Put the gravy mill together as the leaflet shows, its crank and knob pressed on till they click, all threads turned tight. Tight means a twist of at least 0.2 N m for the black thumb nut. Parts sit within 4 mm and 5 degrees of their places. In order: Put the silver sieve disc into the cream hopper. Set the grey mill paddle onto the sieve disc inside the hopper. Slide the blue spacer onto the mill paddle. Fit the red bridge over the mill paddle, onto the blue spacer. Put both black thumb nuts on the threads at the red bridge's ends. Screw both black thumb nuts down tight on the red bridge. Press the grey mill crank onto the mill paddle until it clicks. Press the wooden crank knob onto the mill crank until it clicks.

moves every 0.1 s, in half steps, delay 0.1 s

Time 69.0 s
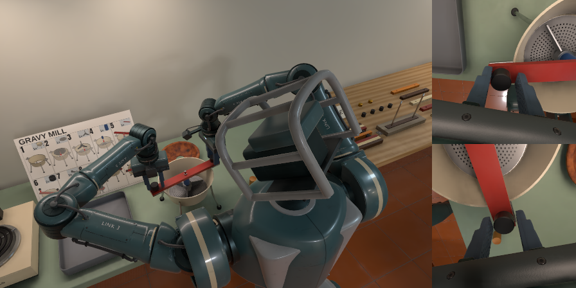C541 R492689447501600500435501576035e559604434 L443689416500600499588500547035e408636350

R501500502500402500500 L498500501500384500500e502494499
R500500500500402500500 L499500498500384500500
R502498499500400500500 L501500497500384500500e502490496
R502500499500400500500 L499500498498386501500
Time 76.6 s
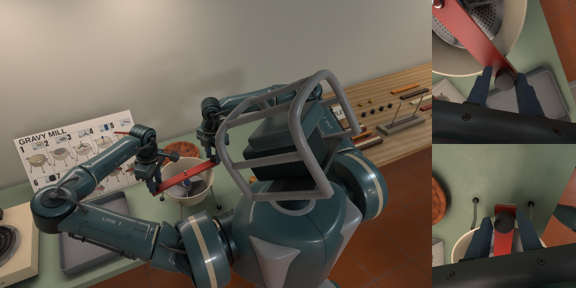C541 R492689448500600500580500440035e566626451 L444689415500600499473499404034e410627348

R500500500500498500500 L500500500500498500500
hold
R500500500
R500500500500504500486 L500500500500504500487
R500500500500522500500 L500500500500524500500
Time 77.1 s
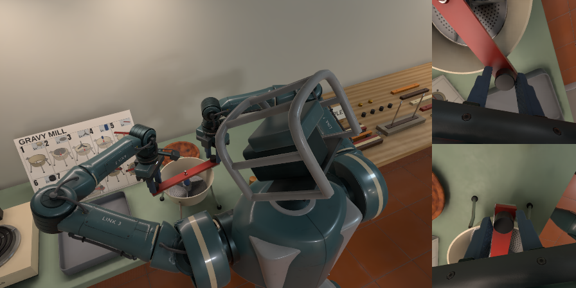C541 R492689448500600500580500440035e566626451 L444689415500600499474499404034e410627348

R500500500500544500500e498486494 L500500500500550500500e501498502
R500500500500570500500 L499500503500580500500
R500500500500592500500 L499500503502602499500
R500500500500602500493 L499500503502614499493
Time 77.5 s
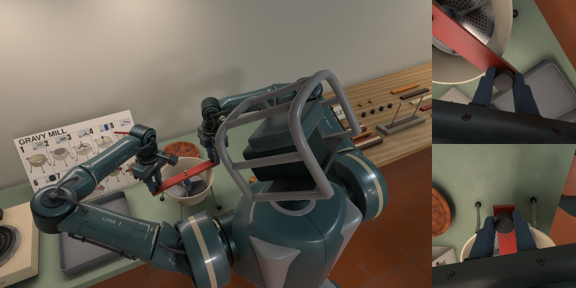C541 R492689448500600500552500414026e566623450 L443689415500600499436499423026e409628348

R500500500500604500500 L499500503502618499500e498508501
R500500500500604500504 L501500504502618499504
R500500500500604500500e494472485 L501500504502618499500
R498502501500604500500 L502500506501618497500
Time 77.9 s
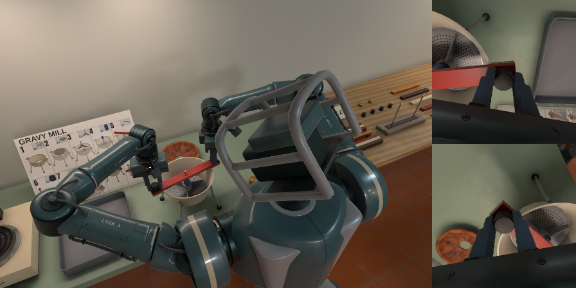C541 R492689448500600500478500402026e565618447 L443689415499600498400499497026e409631348

R498502501500604500500 L502500506501618497500e497506499
R498502501500604500500 L503500505501616497500
R498502501500604500500 L503500505501616497500
R498502501500604500500 L505500507501618497500
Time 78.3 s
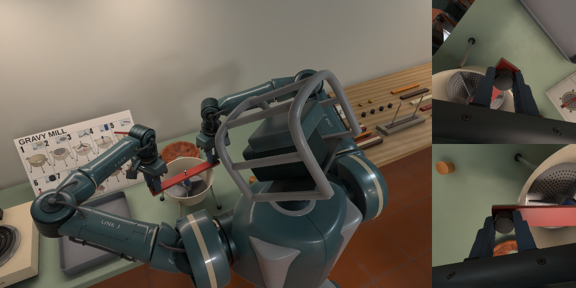C541 R492689447501600500417501444026e564614444 L442689415499600499431500572026e408632349

R499502503500604500500 L506500505499618496500e498506501
R499502503501604502500e489472476 L505500504499618496500e499504503
R499502503501604502500 L505500504499618496500
R499502503500604500500 L507500503499618498500
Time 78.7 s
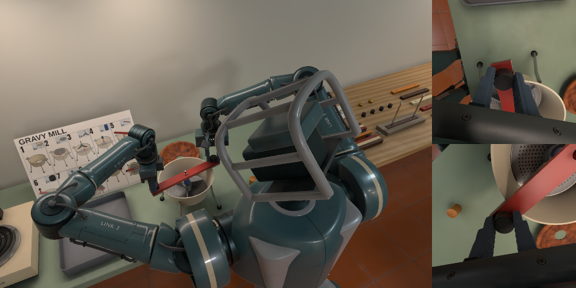C541 R492689447500600500401500517026e562608440 L442689415499600499509501600026e408634349

R499502503500604500500 L507500503499618498500e499508506
R499502503500604500500 L506500501499618498500
R501502502500604500500 L504500502499618498500e499504503
R501504502502604499500 L504500502499618498500
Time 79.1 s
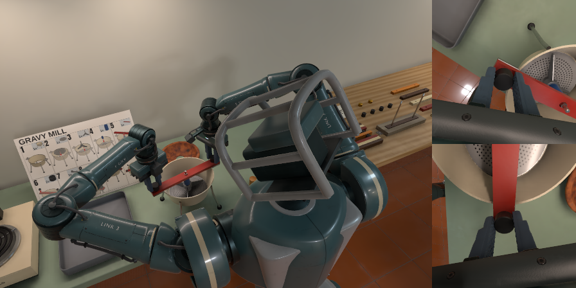C541 R492689447500600499440501580026e559603434 L443689416499600500580501560026e408636349

R502504503502602499500 L503500501499614498500
R501504502502588499500 L503500501499598498500e499504503
R501504502500568500500e481482469 L502500499499576498500
R501504502500538500500 L502500499499542498500
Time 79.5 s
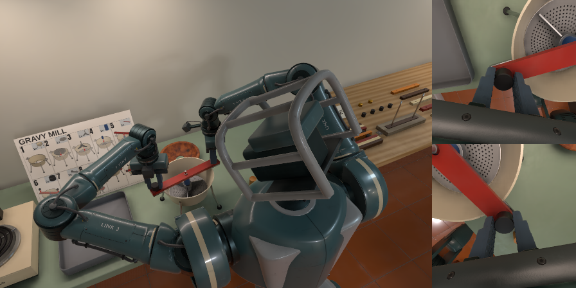C541 R492689448500600500498500600026e556600430 L443689416500600499600500494026e407637350

L500500500500516500500
hold
hold
R503504501502478499510 L500500500500476500510
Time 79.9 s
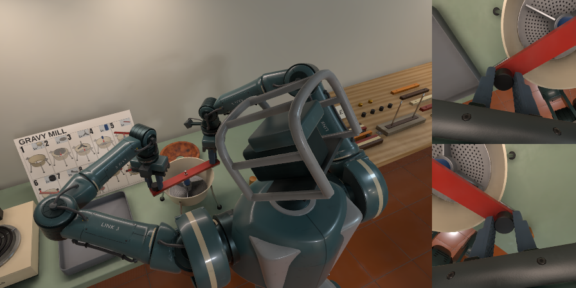C541 R492689448500600500515500599026e555599427 L443689416500600499597500475026e407637350

R503504501502452499509 L500500500500448500509
R502502499500422500500 L500500500500418500500
R499500498500402500500 L500500500500398500500e501488494
R500500500500394500500 L497500499500388500500
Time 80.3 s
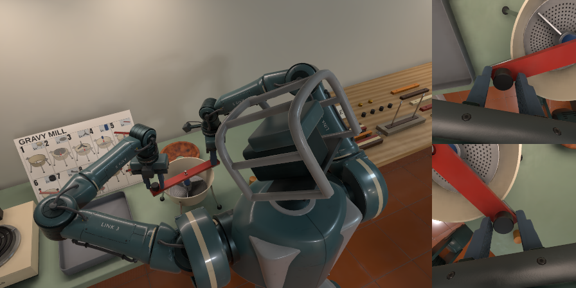C541 R492689448500600500475500597035e557602432 L443689416500600499598500519035e408636350

R502500499500392500500 L497500499500384500500
R502498499500392500500 L500500500500384500500
R500500500500392500500 L500500500500386500500e502492499
R500500500500392500500 L500500500500386500500
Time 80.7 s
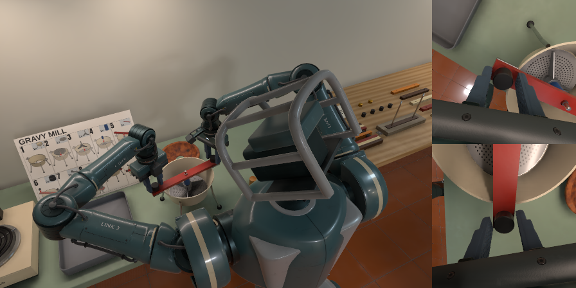C541 R492689448500600500413500550035e561607438 L443689416500600499552501585035e408635349

R502500499500392500500 L499500498498384501500
R502500499500394500500 L501500497498384501500e502492499
R500500500500394500500 L502500499500384500500
R500500500500392500500e506520515 L502500499501384502500e503488498
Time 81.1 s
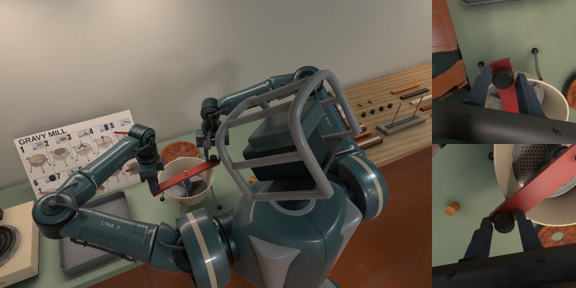C541 R492689448500600500403500474035e564613444 L443689415500600499471501596035e408633349

R500500500500392500500 L500500500501386502500
R500500500500392500500 L500500500500386500500
R501500502500392500500 L500500500500384500500e503488498
R501500502500392500500 L500500500498384501500
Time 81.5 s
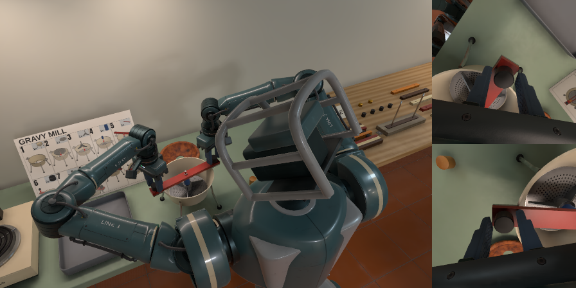C541 R492689448500600500451500413035e565618447 L443689415500600499409501542035e409631348

R501500502500392500500 L502500499500384500500
R500500500500392500500 L502500499500384500500
R498500501500394500500e503516508 L503500501500384500500e504488499
R500500500500392500500 L501500502498386501500
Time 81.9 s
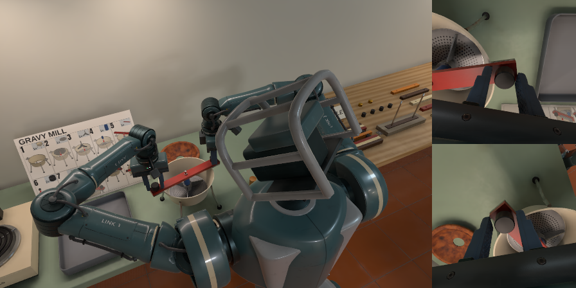C541 R492689448500600500527500404035e566622449 L443689415500600499408500460035e409629348

R500500500500394500500 L501500502498388501500
R500500500500410500500 L501500502500404500500
R498500501500430500500 L500500500500426500500e503488498
R500500500500460500500 L500500500500458500500
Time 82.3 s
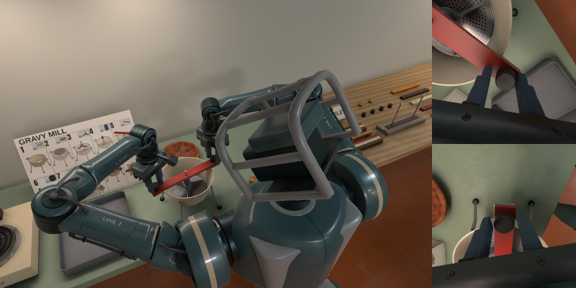C541 R492689448500600500583500444035e566626451 L444689416500600499460499408035e410627348

L500500500500484500500
L500500500
hold
R500500500500504500486 L500500500500504500486
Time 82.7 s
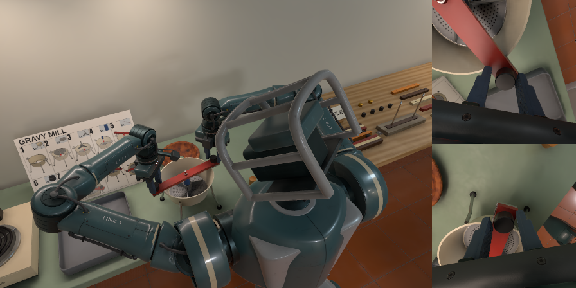C541 R492689448500600500589500454035e566627451 L444689415500600499472499404035e410627348

R500500500500522500500 L500500500500524500500
R500500500500544500500 L500500500500550500500
R500502500500570500500e500482493 L499500503500580500500
R500502500500592500500 L499500503502602499500
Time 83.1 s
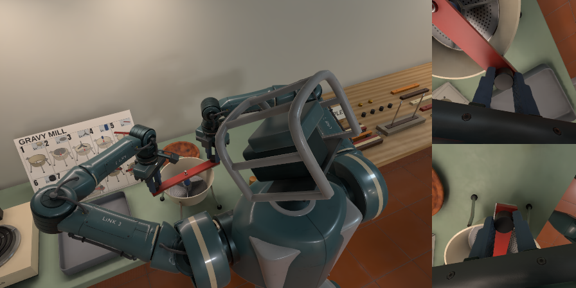C541 R492689448500600500576500435026e566625451 L443689415500600499450499414026e410628348

R500502500500602500493 L499500503502614499493
R500502500500604500504 L499500503502618499504e498508501
R500502500500604500500 L499500503502618499500
R500502500500604500500 L501500504502618499500
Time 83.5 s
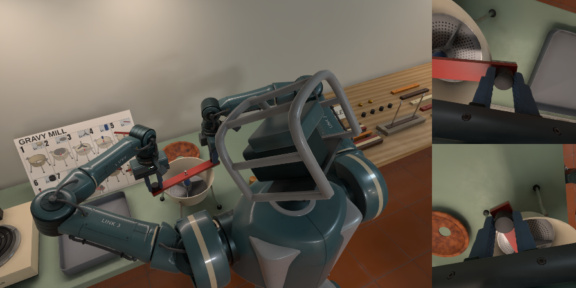C541 R492689448500600500513500401026e566621449 L443689415499600499403499478026e409630348

R500502500500604500500e495474486 L501500504501618497500e498508501
R500502500500604500500 L501500504501618497500
R500502500500604500500 L501500504501616497500
R500502500500604500500 L501500504501618497500
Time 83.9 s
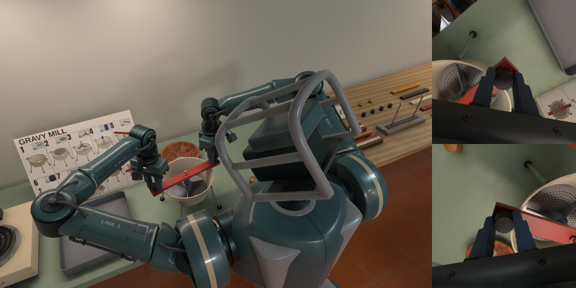C541 R492689448501600500441500419026e564616446 L443689415499600499419500558026e408632349

R498502501500604500500 L501500504501618497500e498506501
R498502501500604500500 L501500504501618497500
R498502501500604500500 L502500503499618498500
R498504501501604502500e489472476 L502500503499616498500e501506504
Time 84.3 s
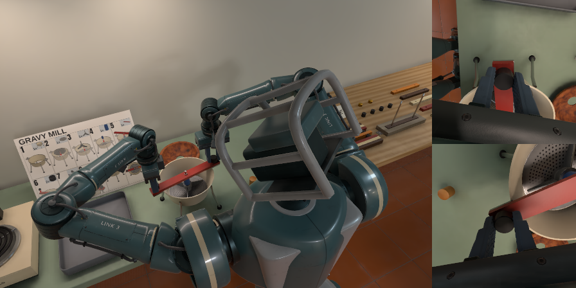C541 R492689448501600500402501482026e563611442 L443689415499600499490501599026e408634349

R498504501501604502500 L502500503499616498500
R498504501500604500500 L502500503499618498500
R498504501500604500500 L502500503499618498500e499504503
R498504501500604500500 L502500503499618498500
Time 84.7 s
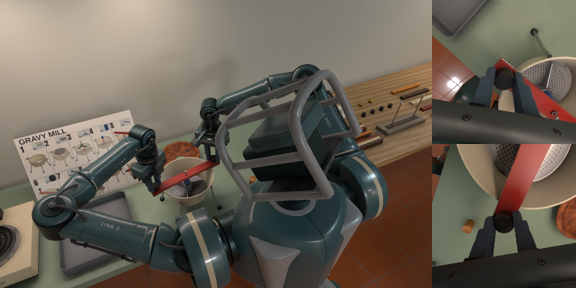C541 R492689448500600500417500555026e560605437 L443689416500600499568501574026e408635349

R499504503500604500500 L504500502499616498500
R499504503500600500500 L504500502499612498500
R499504503500586500500 L501500502500598500500e499506503
R499504503500568500500 L501500502500576500500
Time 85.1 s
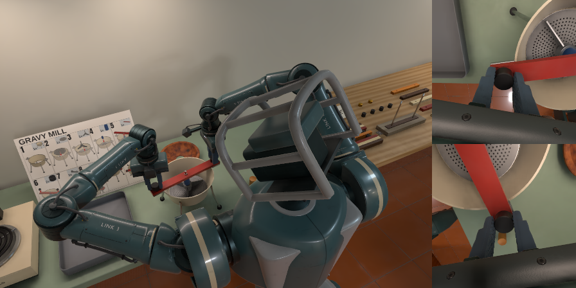C541 R492689448500600500475500597026e557601431 L443689416500600499600500501026e407637350

R499504503500540500500 L501500502499544498500
hold
hold
hold
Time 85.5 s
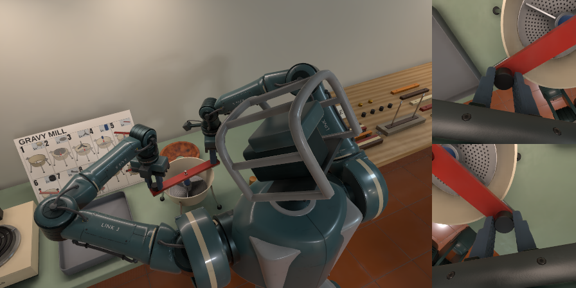C541 R492689448500600500500500600026e556600430 L443689416499600499596500474026e407637350

R500504500500478500510 L501500502502476499510
R500504500500454500509 L501500502502450499509e502494499
R500504500500426500500 L501500502500420500500
R500500500500406500500 L497500499498398501500
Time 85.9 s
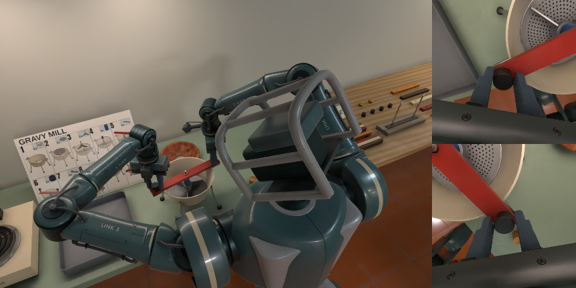C541 R492689448500600500478500598035e557602432 L443689416500600499600500498035e407637350

R500498500500398500500 L497500499500386500500e502494499
R500498500500396500500 L499500498500384500500
R500500500500396500500e513518523 L499500498500384500500e502490496
R502500499500396500500 L499500498500386500500
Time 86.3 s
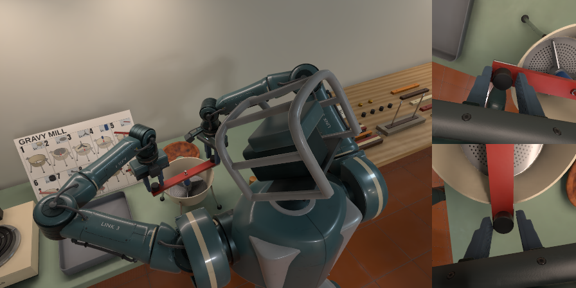C541 R492689448500600500418501557035e561607438 L443689416500600499570501572035e408635349

R502500499500398500500 L500500500500386500500
R500500500500398500500 L502502499500384500500e503494501
R500500500500396500500 L500500500500384500500
R500500500500396500500 L499500498500386500500e503488498
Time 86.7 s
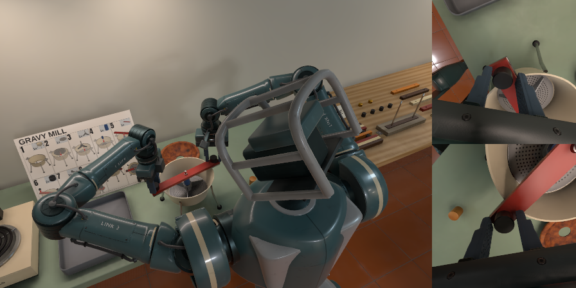C541 R492689448501600500401501485035e563612443 L443689416500600499493501600035e408634349

R501500502500396500500 L501500497498384501500
R501500502500398500500 L502500499498384501500
R503500501500398500500 L502500499500386500500
R500500500500396500500e506518513 L500500500501386502500e505488497
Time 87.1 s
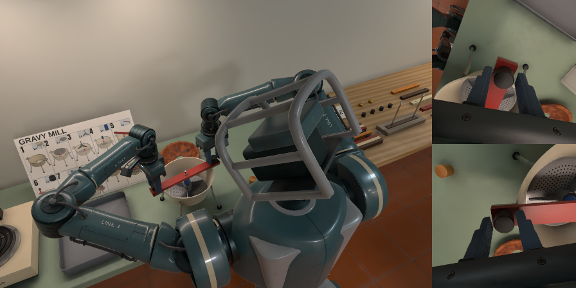C541 R492689448501600500438500421035e565618447 L443689415500600499421501561035e408632349

R500500500500396500500 L500500500499384503500
R500500500500396500500 L503500501500384500500
R501502502500396500500 L503500501500384500500
R498500501500398500500 L500500500500384500500e504486499
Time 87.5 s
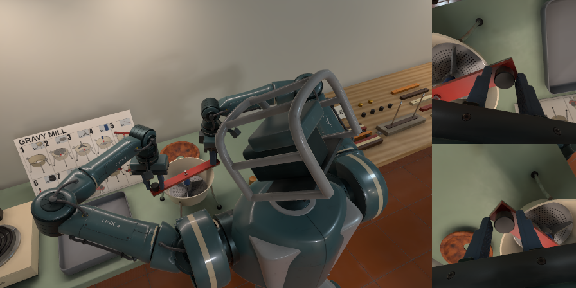C541 R492689448500600500500500400035e565621449 L443689415500600499400500492035e409631349

R498500501500398500500 L500500500500384500500
R500500500500400500500e502514506 L501500502500388500500
R500500500500412500500 L501500502498404501500
R500500500500432500500 L500500500498426501500
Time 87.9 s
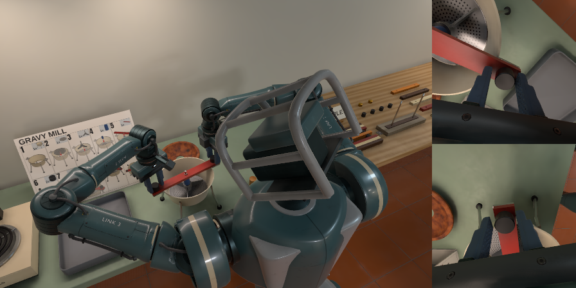C541 R492689448500600500574500433035e566626451 L444689415500600499446500416035e410628349

R501500502500462500500 L500500500500458500500
L500500500500484500500
hold
hold
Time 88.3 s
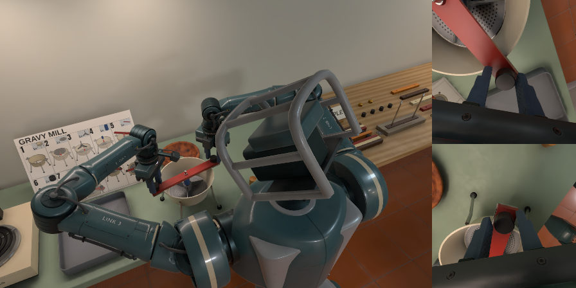C541 R492689448500600500588500452035e566627451 L444689415500600499471499404035e410628349

R499500498500522500486 L500500500500524500486
R499500498500546500500 L500500500500552500500e500500500
R500500500500572500500 L499500498500580500500
R501502502500592500500 L499500503502602499500
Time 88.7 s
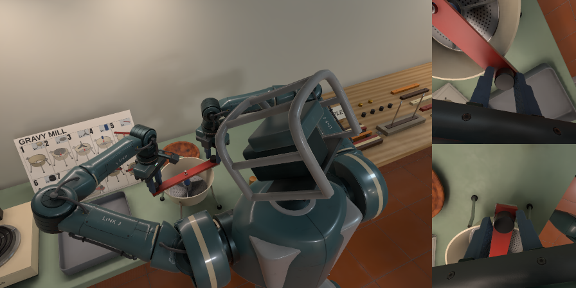C541 R492689448500600500575500434035e566625451 L443689415500600499448499414026e410628349

R501502502500602500500e498478489 L499500503502612499500e497508499
R499500498500602500500 L499500503502614499493
R499500498498604501500 L501500504502616499504
R500500500498604501500 L501500504501616497500
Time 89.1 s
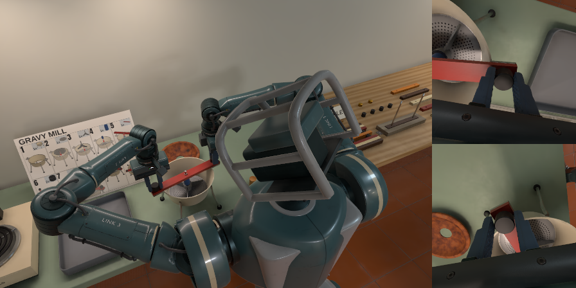C541 R492689448501600500511500401026e566621449 L443689415499600498402499478026e409630349

R500502500500604500500e495474486 L501500504501616497500e498506501
R500502500500604500493 L502500506501616497500
R500502500500604500504 L502500506502616496500
R498502501500604500500 L503500505502616496500
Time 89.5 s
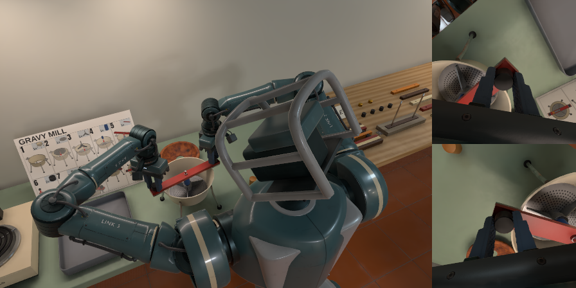C541 R492689448500600500439500420026e565616446 L443689415499600498419500558026e408632349

R498502501500604500500 L503500505501616497500e498506501
R498502501500604500500 L503500505501616497500
R498502501500604500500e489472476 L503500505501614497500
R498502501500604500500 L505500504499614498500
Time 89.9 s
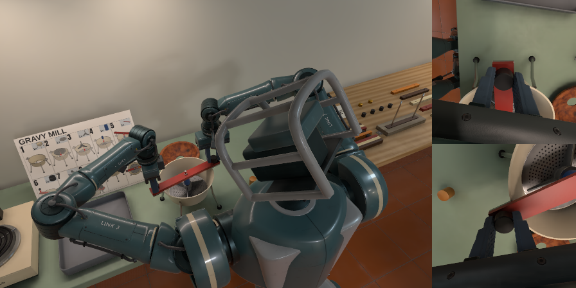C541 R492689448500600500401500484026e563611442 L443689415499600499489501599026e408634349

R498502501500604500500 L505500504499616498500e499502503
R498502501500604500500 L505500504499616498500
R498502501500604500500 L504500502499616498500
R498502501500604500500 L504500502499616498500
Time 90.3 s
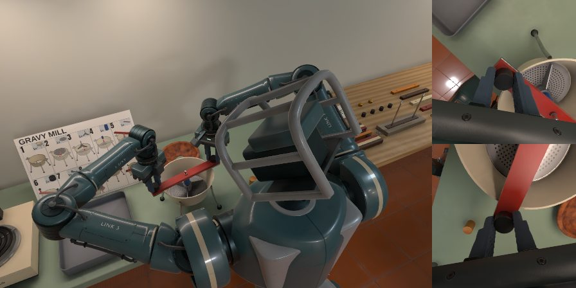C541 R492689448500600500418500557026e560606437 L443689416499600500566501575026e408636349

R499504503500604500500 L506500501499616498500e499504503
R499504503500600500500 L503500501499612498500
R499504503502586499500 L503500501499598498500
R499504503502568499500 L503500501499576498500
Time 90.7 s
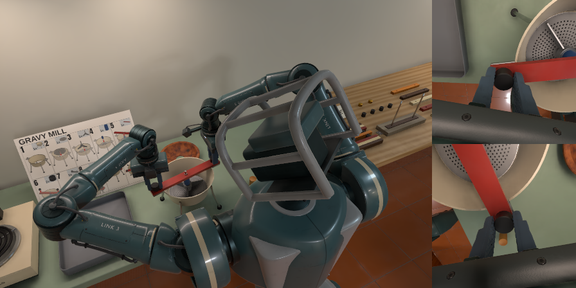C541 R492689448500600500477500597026e557601431 L443690416499600500600501504026e407637350

R499504503500538500500 L503500501499542498500
R499504503500514500500 L503500501499516498500
hold
hold
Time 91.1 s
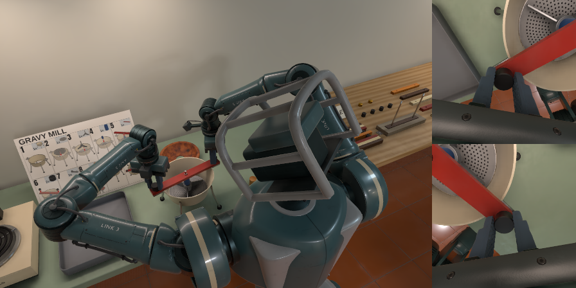C541 R492689448500600500502500600026e556600430 L443690416500600499597500477026e407638350

R498504501500478500510 L500500500499476498510
R498504501500452500509 L500500500499448498509e502490499
R500504500500426500500 L500500500500416500500
R500500500500406500500 L500500500500396500500
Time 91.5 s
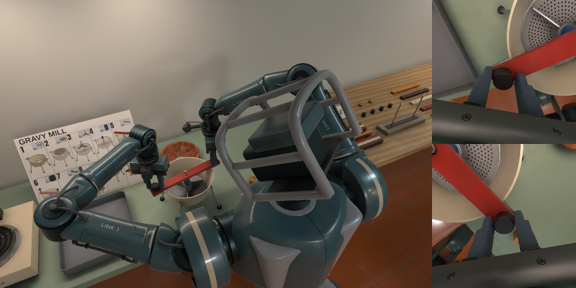C541 R492690448500600500480500598035e557602433 L443690416500600499600500501035e407636350

R502498499500398500500 L500500500500386500500
R502498499500396500500 L498500501500384500500e503492501
R500500500500396500500 L499500498498384501500
R500500500500396500500 L499500498500384500500
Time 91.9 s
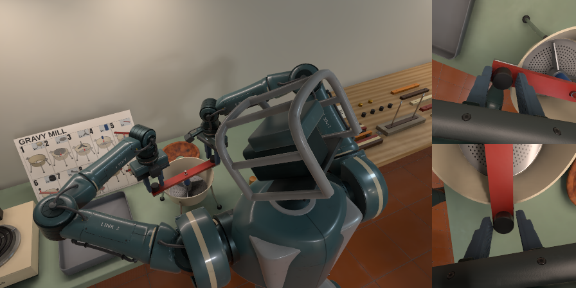C541 R492690448501600500419501558035e561607439 L443690416500600499567501575035e408635349

R500500500500398500500 L499500498500382500500e502490496
R502500499500398500500e511520519 L499502498500382500500
R502500499500396500500 L502500499500384500500
R502500499500396500500 L502500499500384500500
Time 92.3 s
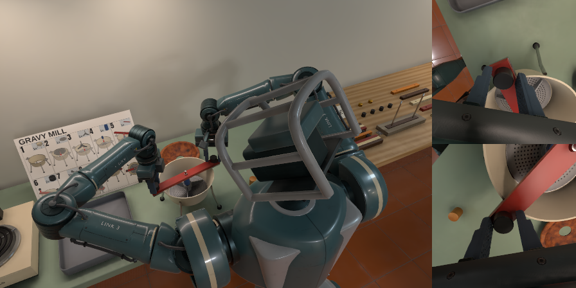C541 R492689448501600500401501487035e563612443 L443690415500600499487501599035e408633349

R500500500500398500500 L500500500498384501500
R501500502500398500500 L500500500498384501500e503490501
R501500502500396500500 L502500499500384500500
R500500500500396500500e505520511 L502500499501382502500
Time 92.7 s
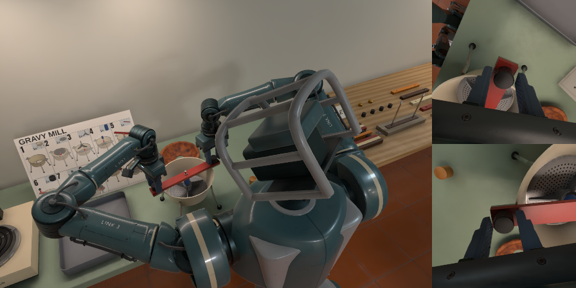C541 R492690448500600500437500422035e565618447 L443690415500600499417501556035e408632349

R500500500500396500500 L500500500500382500500e504488499
R500500500500396500500 L501500502500384500500
R501500502500396500500 L503500501498384501500
R499500503500398500500 L502500499498384501500e504488502
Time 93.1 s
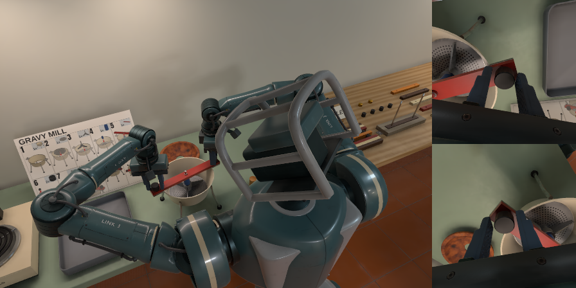C541 R492689448500600500508500400035e566622449 L443690415500600499403500475035e409630349

R498500501500398500500 L500500500500384500500
R500500500500400500500 L501500502501386502500
R500500500500412500500e501512504 L501500502498402501500
R500500500500432500500 L501500502500424500500
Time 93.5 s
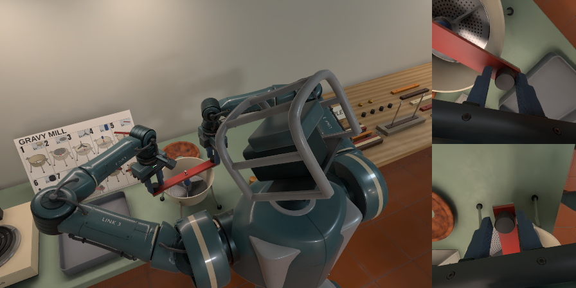C541 R492689448500600500573500431035e566626451 L444690415500600499453499411035e410628349

R500500500500462500500 L500500500500456500500e503488498
hold
R500500500500498500500
L500500500
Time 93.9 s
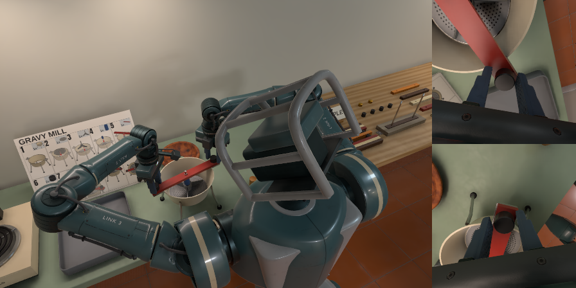C541 R492689448500600500587500451035e566627451 L444690415500600499479499402035e410627349

R498500501500504500482 L500500500500504500482
R500500500500522500500 L500500500500522500500
R500500500500542500500 L500500500500548500500
R499500498500568500500 L499500503502578499500
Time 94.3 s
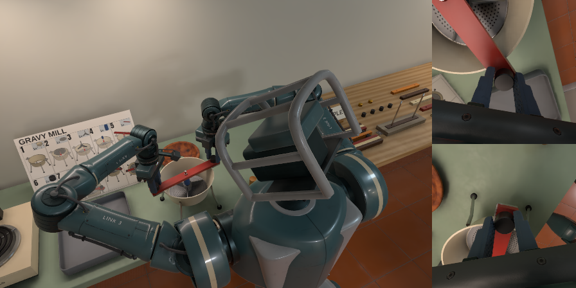C541 R492689448500600500582500442026e566626451 L444690415500600499468499405026e410627349

R499500498500590500500 L499500503502602499500
R499500498500600500500 L499500503502612499500
R497502499500600500500e495476489 L501500504502614499500e497506499
R497502499500600500500 L501500504501616497500
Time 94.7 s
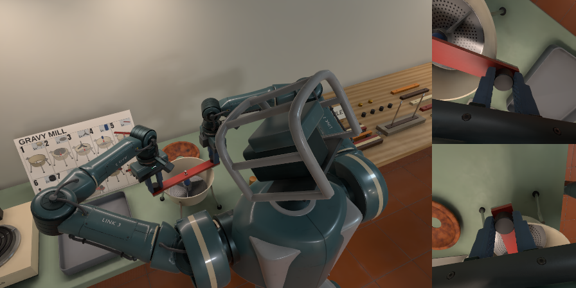C541 R493689448500600500531500405026e566623450 L443690415499600499414499449026e409630349

R497502499500602500500 L501500504501616497500
R497502499500602500500 L502500506501616497500
R497502499500602500500 L502500506501614497500e498506501
R497502502500602500500 L502500506501614497500
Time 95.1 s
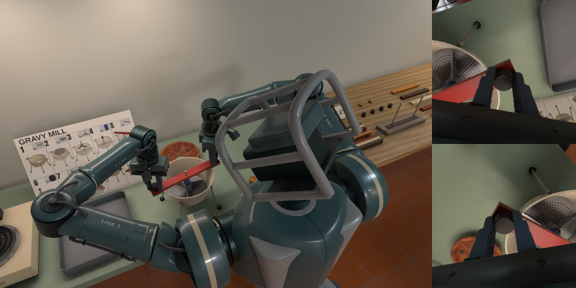C541 R493689448501600500459500409026e565618447 L443690415499600499404499530026e408632349

R497502502500600500500e492474481 L503500505501616497500
R497502502500600500500 L505500507499616496500
R497502502501602502500 L505500507499616496500e499504503
R497502502501602502500 L506500505499616496500
